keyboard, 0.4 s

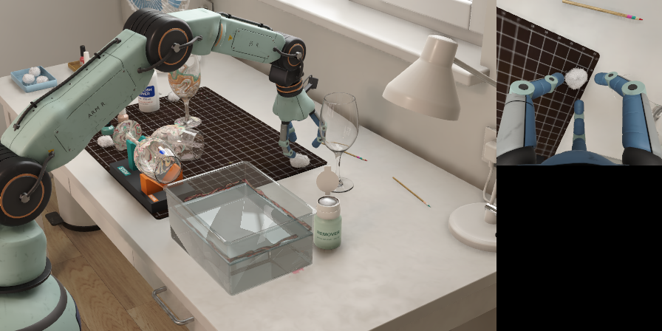R 97 814 1666, 15 97 17, 42 9 -90, 54, tips 0 -35 147, 30 18 147, -31 17 147. Base. Camera 878, -1 46 89, 100 3 0

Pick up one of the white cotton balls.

> a2 f28 x2 thumb 0 1 0 index -1 -1 0
